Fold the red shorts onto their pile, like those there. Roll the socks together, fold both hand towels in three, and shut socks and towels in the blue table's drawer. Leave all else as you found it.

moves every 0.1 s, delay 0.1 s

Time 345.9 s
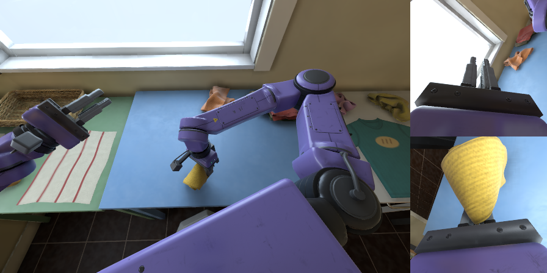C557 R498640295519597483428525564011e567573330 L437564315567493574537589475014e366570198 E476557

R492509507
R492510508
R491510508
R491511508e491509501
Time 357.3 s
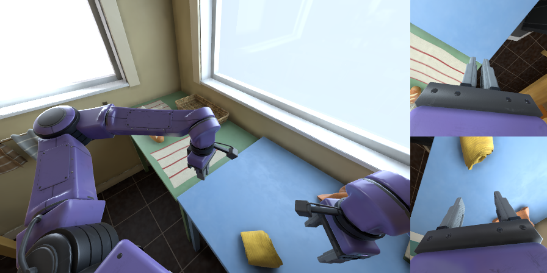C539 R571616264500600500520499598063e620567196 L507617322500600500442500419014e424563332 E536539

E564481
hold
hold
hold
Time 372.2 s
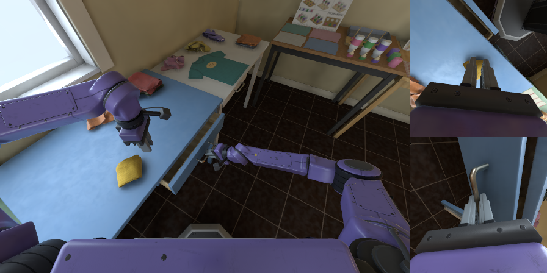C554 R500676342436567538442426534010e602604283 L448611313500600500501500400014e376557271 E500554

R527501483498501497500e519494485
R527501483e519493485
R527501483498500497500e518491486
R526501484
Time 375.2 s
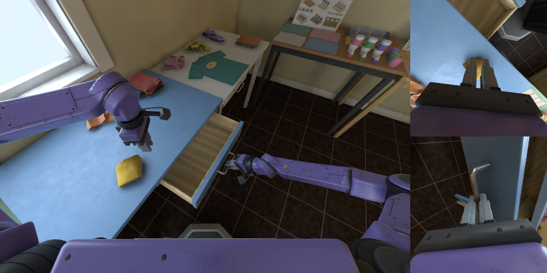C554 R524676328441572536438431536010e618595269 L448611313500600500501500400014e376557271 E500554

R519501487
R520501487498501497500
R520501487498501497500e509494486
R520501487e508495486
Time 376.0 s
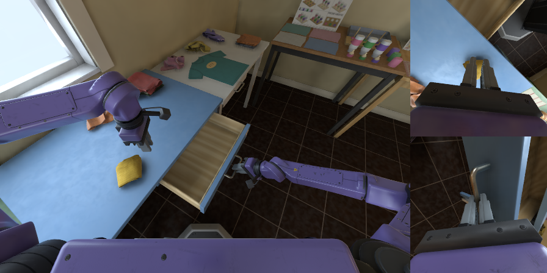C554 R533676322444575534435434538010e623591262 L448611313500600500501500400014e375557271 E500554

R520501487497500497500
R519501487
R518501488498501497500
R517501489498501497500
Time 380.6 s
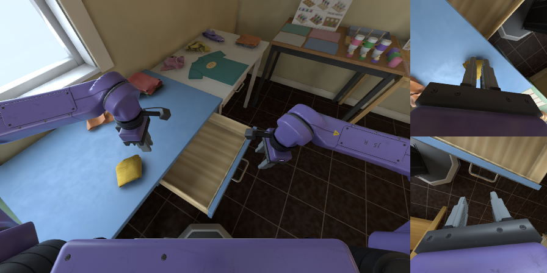C554 R544622308493599509506491599049e623571266 L448611313500600500501500400014e375557271 E500554

R496486496493519496500
R497488496494518496500
R497491497495515497500
R498494497496511498500
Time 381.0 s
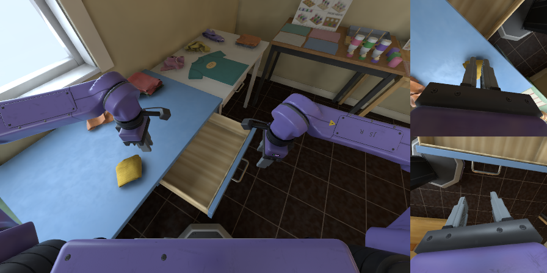C554 R543617307499600503526497596049e620568271 L448611313500600500501500400014e375557271 E500554

hold
R499498499499503499500
hold
hold
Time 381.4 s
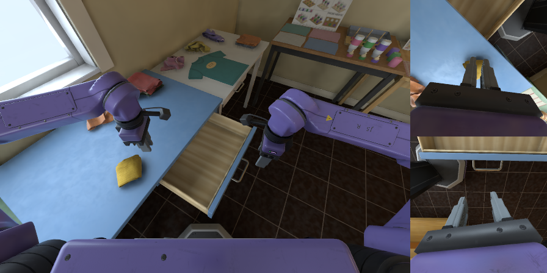C554 R543616306500600501533499594049e619568272 L448611313500600500501500400014e375557271 E500554

R500500500
hold
E508504
E528516
E550530
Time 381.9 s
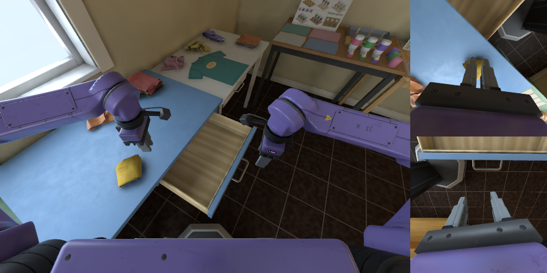C555 R543616306500600501535499594049e619568271 L449611314500600500499500400014e376557273 E501555

E560536
E548529
hold
hold
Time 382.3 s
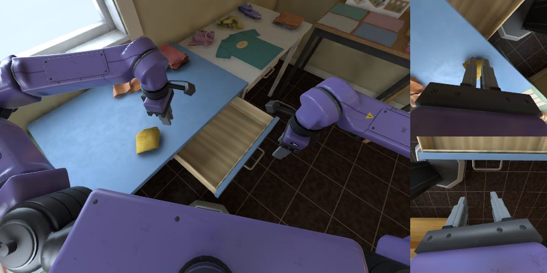C562 R559613296501600500554499584049e626565246 L468608323500600500478500402014e388554299 E513562

hold
hold
hold
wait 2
B500500495
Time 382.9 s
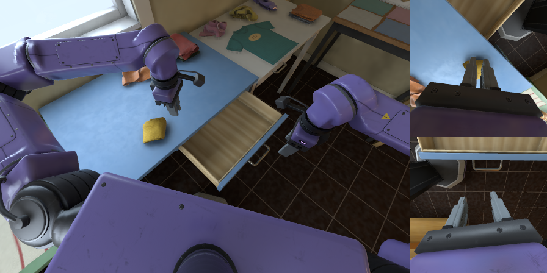C563 R560613295501600500556499583049e626565243 L470608324500600500476500403014e389554302 E514563

B500500484
B500500468
R502500499 L502500500 B500500454
B500500442
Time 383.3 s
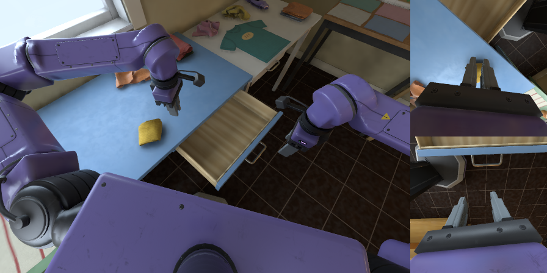C563 R560613295501600500556499583049e626565243 L470608324500600500476500403014e390554302 E514563

B500500433
L501499500 B500500426
R500500499 B500500422
B500500420
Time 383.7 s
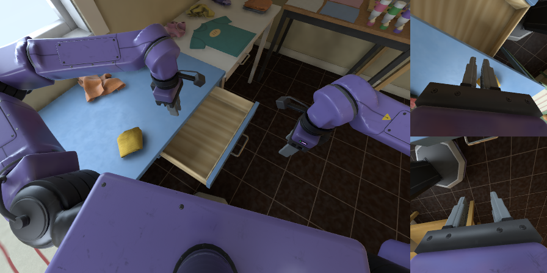C563 R561613294501600500556499583049e626565242 L471608324500600500476500403014e390554302 E514563

B500500421
B500500424
B500500430
B500500439
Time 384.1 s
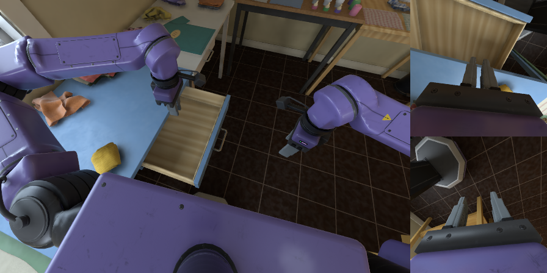C563 R561613294500600500556499583049e626565242 L471608324500600500476500403014e389554302 E514563

B500500451
B500500464
B500500478
R499500501 B499500491
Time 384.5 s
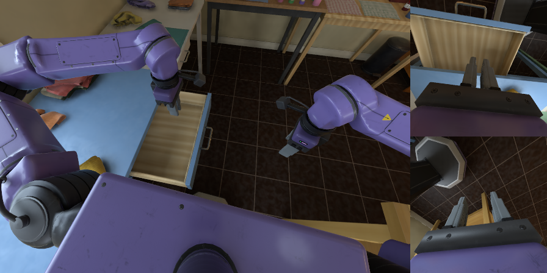C563 R560613294500600501556499583049e626565243 L471608325500600500476500403014e389554301 E514563

R498500501 L498500500 B495500499
B489500502
R499499499 B481500501
L499499497 B473500500
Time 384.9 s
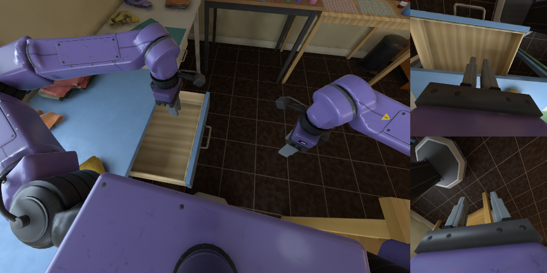C563 R560613294501600500556500583049e626565242 L470608324500600500476500403014e389554301 E514563

B465500500
B459500500
B453500500
B447500499
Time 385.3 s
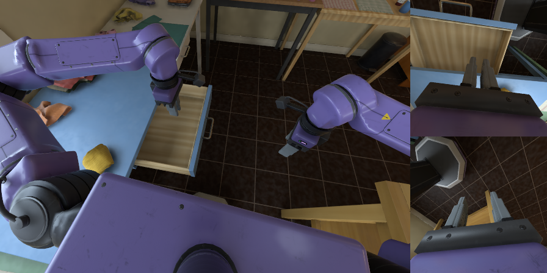C563 R560613294501600500556499583049e626565242 L470608324500600500476500403014e389554302 E514563

B441500499
B436500500
B432500500
B429500500
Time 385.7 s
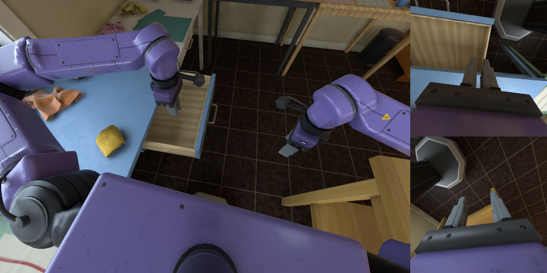C563 R560613294501600500556499583049e626565242 L470608324500600500476500403014e389554302 E514563

B427500499
B425500500
B423500500
B422500500
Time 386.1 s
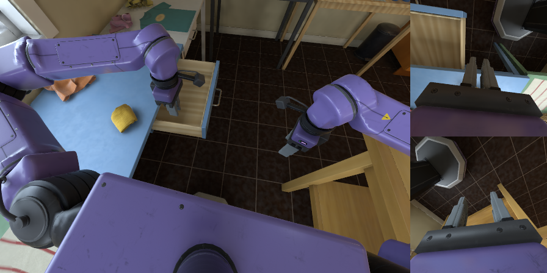C563 R560613294501600500556499583049e626565242 L470608324500600500476500403014e389554302 E514563

B423500500
B424500500
B426500500
B429500499
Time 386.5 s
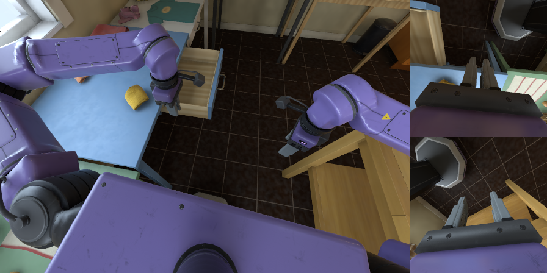C563 R560613295501600501556499583049e626565243 L470608324500600500476500403014e389554302 E514563

B432500499
B436500499
B441500500
B447500500
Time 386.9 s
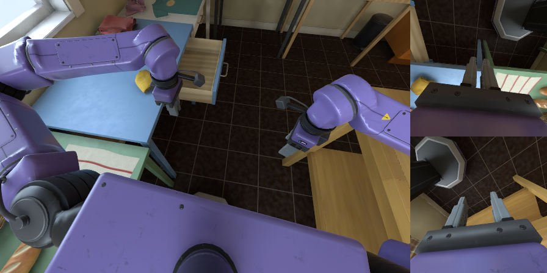C563 R560613295501600501556499583049e626565243 L470608325500600500476500403014e389554302 E514563

B453500500
B459500500
B465500500
B472500500
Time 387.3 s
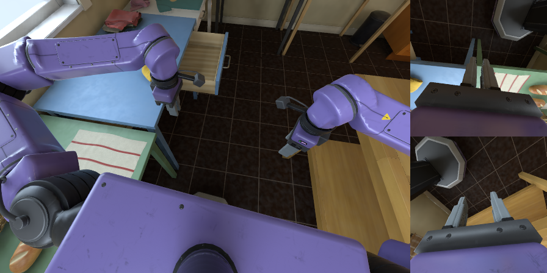C563 R560613295501600501556499583049e626565243 L470608324500600500476500403014e389554302 E514563

B480500500
B488500500
B495500501
B499500506
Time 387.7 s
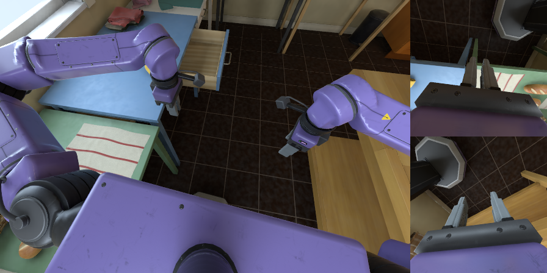C563 R560613295501600501556499583049e626565243 L470608325500600500476500403014e389554302 E514563

B501500515
B500500526
R498499500 B500500537
L498500499 B500500547
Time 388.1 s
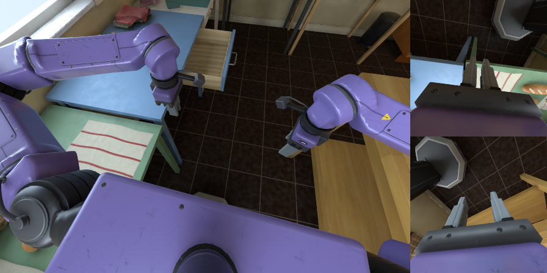C563 R560613294500600500556499583049e626565241 L470608324500600500476500403014e390554303 E514563

B500500556
B500500563
B500500570
R499500500 B500500576
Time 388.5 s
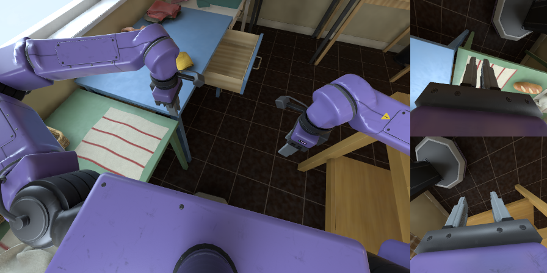C563 R560613295501600500556499583049e626565243 L470608324500600500476500403014e389554302 E514563

B500500580
L499500500 B500500583
L499500500 B500500586
B500500587
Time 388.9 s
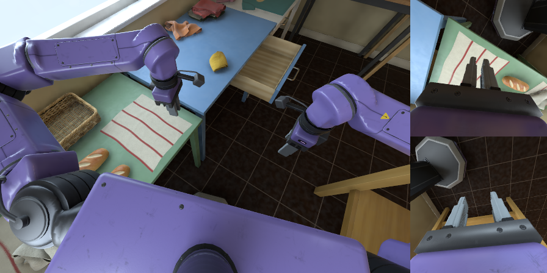C563 R560613295501600500556499583049e626565243 L470608324500600500476500403014e389554301 E514563

B500500586
B500500584
B500500580
B500500575
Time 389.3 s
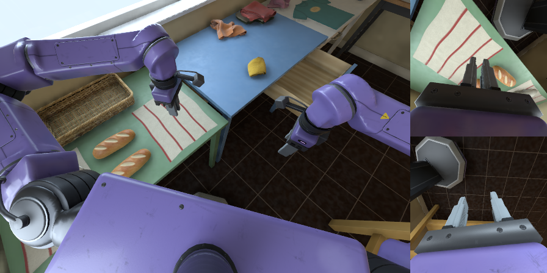C563 R560613295501600500556499583049e626565243 L470608324500600500476500403014e389554301 E514563

B500500569
B500500563
B500500555
B500500546
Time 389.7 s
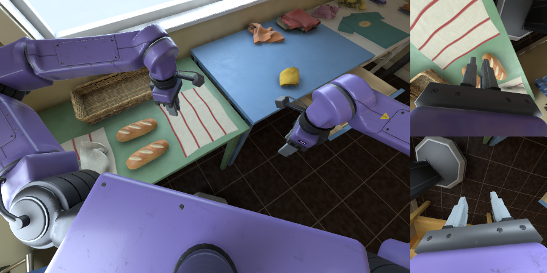C563 R560613295501600500556499583049e626565240 L470608324500600500476500403014e391554304 E514563

L501500500 B500500536
R501500499 B500500525
B500500514
R502500499 L502499500
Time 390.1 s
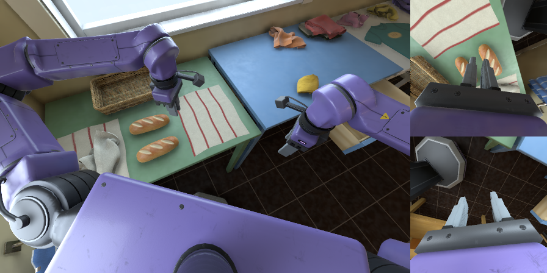C563 R560613295501600500556499583049e626565243 L470608324500600500476500403014e389554302 E514563

hold
hold
hold
hold
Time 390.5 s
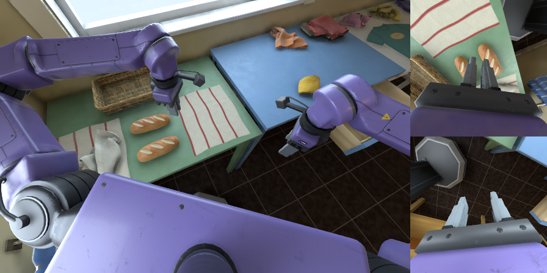C563 R560613295501600500556499583049e626565243 L470608324500600500476500403014e389554302 E514563

hold
B506500500
B520500500
B536500500
B550500500
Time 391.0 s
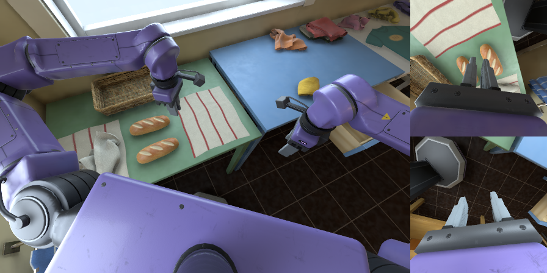C562 R561613295501600501556498583049e626565245 L471607325500600501476501403014e390554304 E514563

B558500500
B560500500
B555500501
B546500501
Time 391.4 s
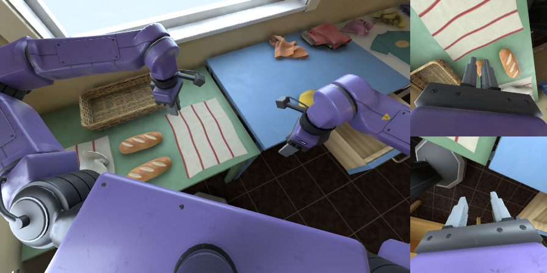C563 R560613294501600500556500583049e625565239 L470608324500600500476500403014e388554298 E514563

B532500500
B515500500
hold
hold
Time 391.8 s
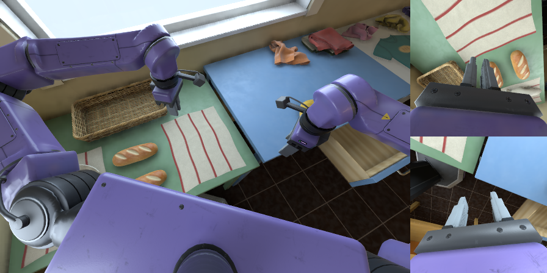C563 R560613294500600500556500583049e625565241 L470608324500600499476499403014e389554300 E514563

hold
hold
hold
hold
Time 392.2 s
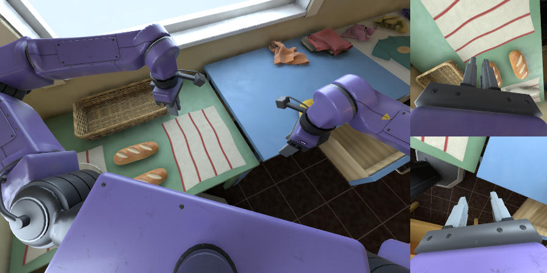C563 R560613295501600501556499583049e626565243 L470608324500600500476500403014e389554302 E514563

hold
hold
hold
hold
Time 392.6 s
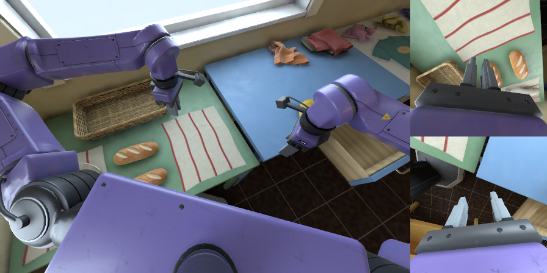C563 R560613295501600501556499583049e626565243 L470608324500600500476500403014e389554302 E514563

R490500499500501500500 L497501502500502500500
R479500497500502500500 L493502504500504500503
R462500494500504500500 L488504507500507500500
R449501493500505500500 L484506510500510500504
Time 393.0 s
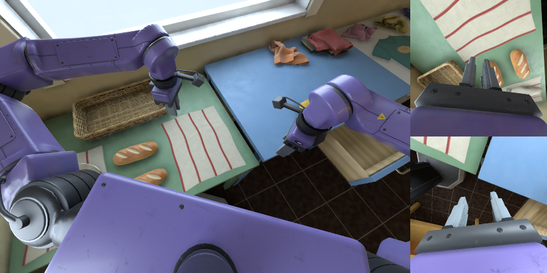C563 R555613294501600501557499582049e624564247 L469608325500600500473500404017e388554301 E514563

R439503491500506500500 L481508513500512499500
R433504490500507500500 L480511513501514499504
R431505489501507500500e458505560 L479513513501515499500
R432505489501508500497e452508558 L480514513501516500503
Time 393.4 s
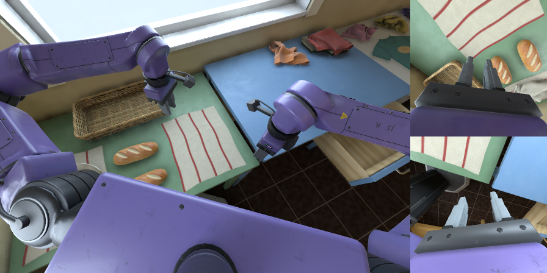C563 R536614291502600500563499578049e614564264 L463611329501600500459501409024e384557298 E514563

R434507490501508500500 L480516513501516500500
R437508491500508500500 L482517512501515500503
R441510491500508500500 L483519511501515500500
R444511490500508500500 L484519510500515500503
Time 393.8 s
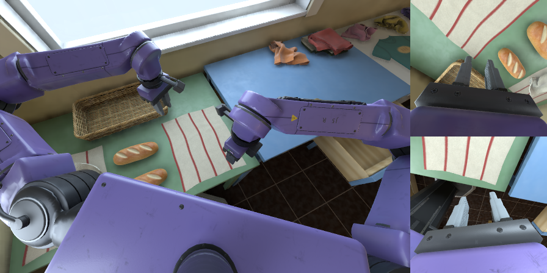C563 R515616288502600501569498572046e597566280 L457617333501600501444502417030e381559295 E514563

R448512490501508501500 L486521509500515500500
R451513491501508501497 L487521508500515499503
R454514492501508501497 L490523507501516499500
R457515492500508500500 L491523506501516499503
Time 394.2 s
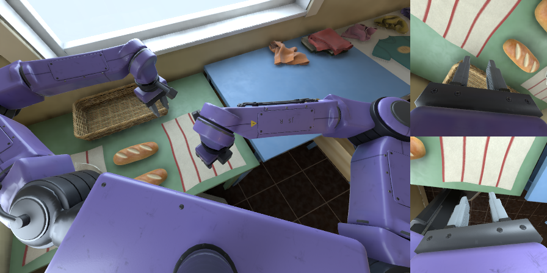C563 R499620285502600501576497565043e582569289 L453623336502600501431502428036e379562293 E514563

R461516491500508500500 L493524504501516500500
R465517491501508500500 L494524504501515500503
R469518491501507500500 L496525502501514500500
R473519492501508500500 L498526501501513500500
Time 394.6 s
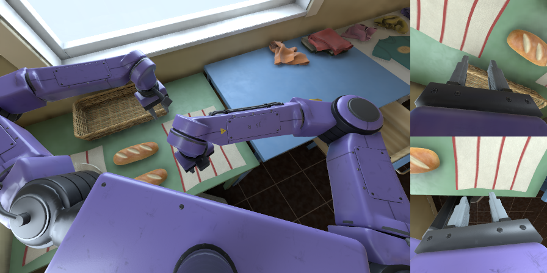C563 R487626282503600501581497559043e569573292 L451631337503600501420503441042e379564293 E514563

R476523492500508500500 L499528500500512500500
R479528492500509501500 L500530500500511500500
R482537493501509501500 L500533500500510500500
R484544493501510501500 L500534500501509500500
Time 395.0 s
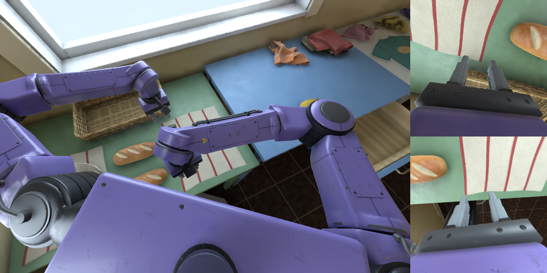C563 R480634280503600501586497551043e561579293 L450641338503600501413503451042e380566294 E514563

R486550494501510500500 L500535500501508500500
R489550495500509500500 L500533500501507500500
R492543496500507500500 L500528499500506500500
R495534497500505501500 L501521499500505500500
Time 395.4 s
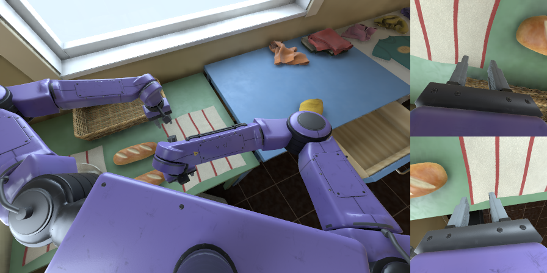C563 R476649278504600501591496542043e557588291 L450651338503600501409503459042e381568296 E514563

R498521498 L500513500
hold
L500502500
hold
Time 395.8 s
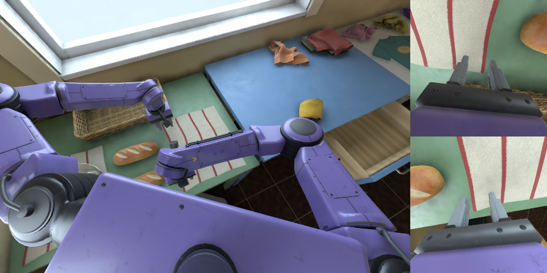C563 R476655277503600501592497539043e556591290 L450655338503600501408503461042e382568297 E514563

hold
R500501500 L500502500
R500503500 L500504500
R500506500 L500507500
R499509500 L500509499
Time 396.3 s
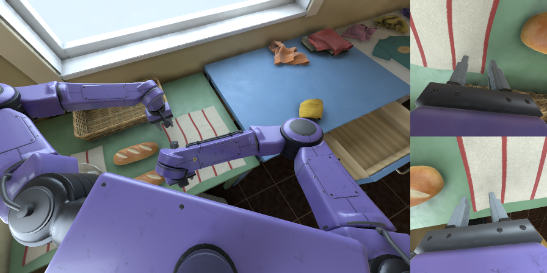C563 R475655277503600501592497539043e556591290 L450655338503600501408503461042e382568297 E514563

R499511500 L500511499
R499513500 L499512500
R499513499 L499512500
R500512499 L499511500e500506501
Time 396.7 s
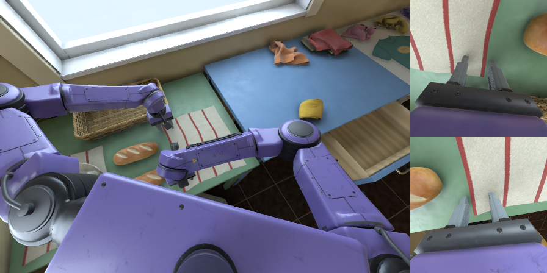C563 R475659277503600501592497539043e556594290 L450659338503600501408503461042e383569298 E514563

R500509499 L500509500
R500508500 L500508500
L500509499500500499500
R500508500
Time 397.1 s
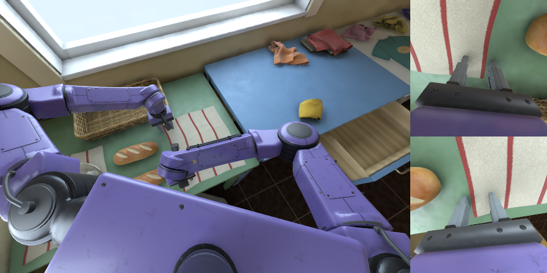C563 R475660278502600501592498539042e556594290 L450660338502600501408502461043e383570299 E514563

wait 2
R500506500 L500506500
R500504500500500498495 L500504500500500499495
R501503500 L501503500
R503503502500501499494 L502503501500500499491
